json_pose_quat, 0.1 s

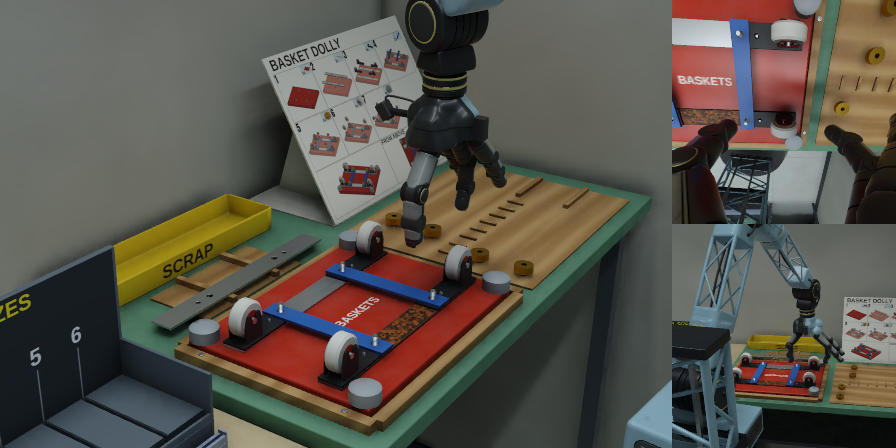R 633 -140 131, -1 -3 -100, 11 -99 3, 113, tips 0 -73 176, 30 125 157, 0 64 178, -30 124 157. Base. Camera -116 961 695, 60 -69 -40, -76 -65 1
{"arm": {"position": [0.633, -0.140, 0.131], "rotation": [0.015, 0.998, 0.056, -0.004], "gripper": 0.113, "thumb": [0.000, -0.073, 0.176], "index": [0.030, 0.125, 0.157], "middle": [0.000, 0.064, 0.178], "ring": [-0.030, 0.124, 0.157]}, "base": [0.000, 0.000, 0.000]}

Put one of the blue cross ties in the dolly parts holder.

{"arm": {"position": [0.648, -0.111, 0.128], "rotation": [0.011, 0.998, 0.055, 0.000], "gripper": 0.096, "thumb": [0.000, -0.064, 0.176], "middle": [0.000, 0.053, 0.178], "ring": [-0.030, 0.125, 0.157]}}
